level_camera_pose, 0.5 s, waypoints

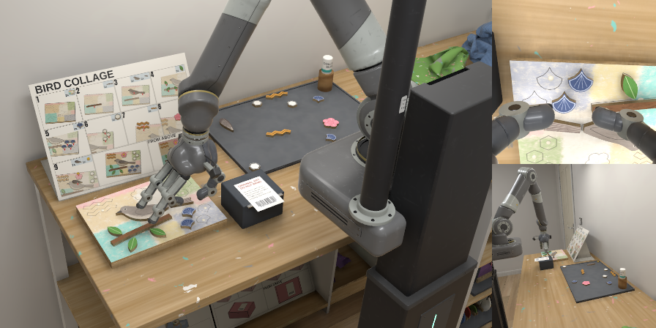R -107 1051 1256, -9 99 -5, -84 -10 -53, 37, tips 0 -32 158, 30 111 167, 0 29 161, -30 112 167. Base. Camera 1136, 2 60 80, 100 -3 0
R473763564491599495416490447037t500500500i500500500m500500500r500500500 B500500500

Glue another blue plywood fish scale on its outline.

R494758601492600495416490447037t500499500i500514489r500512491
